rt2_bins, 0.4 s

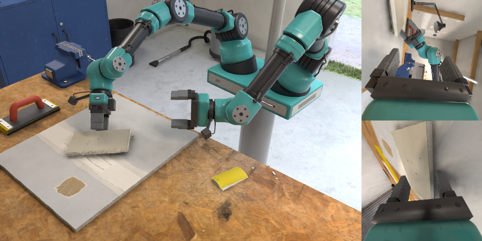R 899 -38 50, 50 50 -71, -49 -50 -71, 60. L 731 145 127, 71 -71 1, -1 0 100, 94. Camera 1360 819 736, -57 -59 -58, -72 70 0

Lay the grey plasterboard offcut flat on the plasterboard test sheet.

0 123 124 130 128 128 128 92 128 129 128 128 128 128 1
